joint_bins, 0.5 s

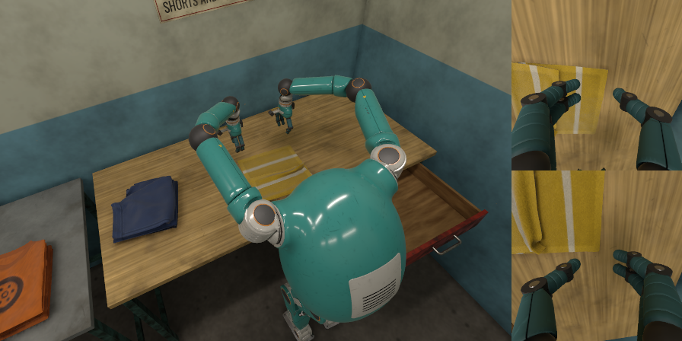R joints 117 51 -96 74 105 -76 45, 609 -158 959, 9 -1 -100, 100 0 9, 47, tips 0 -33 145, 12 32 146, -12 32 146. L joints 127 40 -112 68 -59 69 44, 610 100 960, 7 0 -100, 100 0 7, 47, tips 0 33 145, 12 -32 146, -12 -31 147. Torso joints 441. Base. Camera -370 388 1871, 63 -24 -73, -43 -90 -8

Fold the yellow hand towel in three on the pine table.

102 113 121 108 126 142 129 88 128 130 128 128 126 129 128 126 128 94 95 131 81 127 126 103 87 128 127 128 128 130 128 128 129 128 128 128 128 128
